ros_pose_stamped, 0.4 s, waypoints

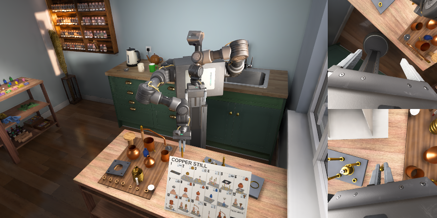R 538 -186 163, 37 -6 -93, -17 -98 0, 10. L 310 -62 386, 0 0 -100, 0 -100 0, 110. Base. Camera 1572 -279 1079, -86 0 -51, 4 100 -7
right_pose: {position: {x: 0.5382, y: -0.1860, z: 0.1627}, orientation: {x: 0.978, y: -0.086, z: 0.189, w: 0.017}}
right_gripper: {position: 0.0104}
left_pose: {position: {x: 0.3104, y: -0.0620, z: 0.3857}, orientation: {x: -1.000, y: 0.000, z: 0.000, w: 0.000}}
left_gripper: {position: 0.1100}
base: {forward: 0.0000, left: 0.0000, turn_left: 0.000}

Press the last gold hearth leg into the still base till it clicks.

right_pose: {position: {x: 0.5189, y: -0.0373, z: 0.1412}, orientation: {x: 0.978, y: -0.086, z: 0.189, w: 0.016}}
right_gripper: {position: 0.0005}
left_pose: {position: {x: 0.3103, y: -0.0620, z: 0.3857}, orientation: {x: -1.000, y: 0.000, z: 0.000, w: 0.000}}
